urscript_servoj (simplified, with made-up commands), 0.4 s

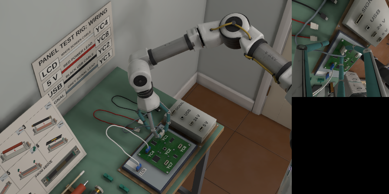R joints 98 31 -119 73 -65 81 42, 534 -138 55, -29 2 -96, -95 12 29, 52, tips 0 -51 199, 17 17 201, -16 15 201. Torso joints 385. Base. Camera 142 731 1437, 29 -56 -78, -89 -46 0
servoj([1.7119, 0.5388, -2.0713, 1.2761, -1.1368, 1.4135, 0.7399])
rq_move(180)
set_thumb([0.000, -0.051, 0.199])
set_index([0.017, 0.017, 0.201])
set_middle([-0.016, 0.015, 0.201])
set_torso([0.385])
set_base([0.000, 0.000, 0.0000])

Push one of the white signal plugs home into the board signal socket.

servoj([1.7107, 0.5426, -2.0727, 1.2827, -1.1407, 1.4080, 0.7426])
rq_move(209)
set_thumb([0.000, -0.052, 0.200])
set_index([0.013, -0.003, 0.196])
set_middle([-0.014, 0.000, 0.197])
